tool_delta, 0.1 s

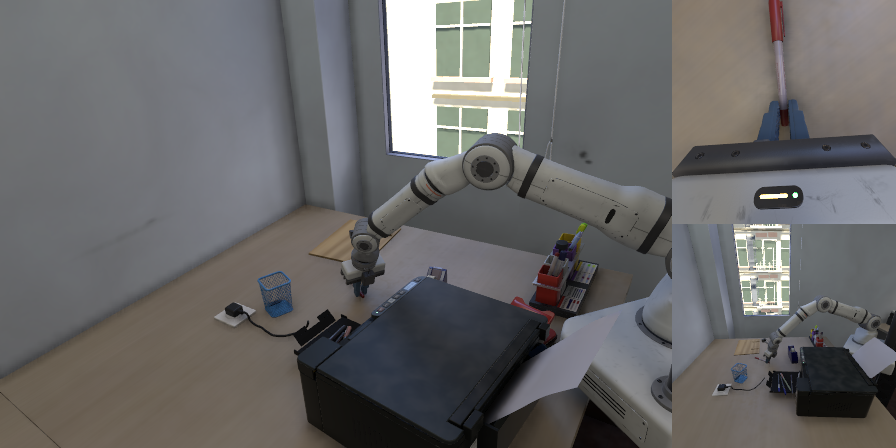R -3 770 1181, -13 94 33, 93 0 36, 11. Base. Camera 785, -4 43 90, 100 9 0

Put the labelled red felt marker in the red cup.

R500500501500500500495 B500500500
